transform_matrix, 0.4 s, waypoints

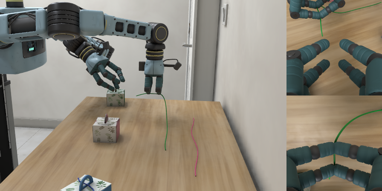R 588 -105 922, 0 0 -100, 0 -100 0, 0, tips 19 -4 107, 19 5 107, -19 5 108, -19 -5 108. L 455 -99 963, 74 -27 -62, -35 -94 0, 14, tips 19 15 131, 19 -15 131, -19 -15 131, -19 15 131. Base. Camera 679 -1194 1237, -11 96 -27, 99 12 1
right matrix: 1.000 0.000 -0.003 0.588 0.000 -1.000 0.003 -0.105 -0.003 -0.003 -1.000 0.922; gripper: 0.000; thumb: 0.019 -0.004 0.107; index: 0.019 0.005 0.107; middle: -0.019 0.005 0.108; ring: -0.019 -0.005 0.108
left matrix: 0.580 -0.345 0.738 0.455 -0.216 -0.939 -0.269 -0.099 0.786 -0.003 -0.619 0.963; gripper: 0.014; thumb: 0.019 0.015 0.131; index: 0.019 -0.015 0.131; middle: -0.019 -0.015 0.131; ring: -0.019 0.015 0.131
base: 0.000 0.000 0.000

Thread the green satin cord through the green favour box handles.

right matrix: 1.000 0.000 -0.004 0.589 0.000 -1.000 0.005 -0.106 -0.004 -0.005 -1.000 0.921; thumb: 0.019 0.008 0.096; index: 0.019 -0.014 0.088; middle: -0.019 -0.014 0.088; ring: -0.019 0.014 0.088
left matrix: 0.580 -0.345 0.738 0.456 -0.216 -0.939 -0.269 -0.100 0.786 -0.004 -0.619 0.963
base: -0.018 0.030 0.000
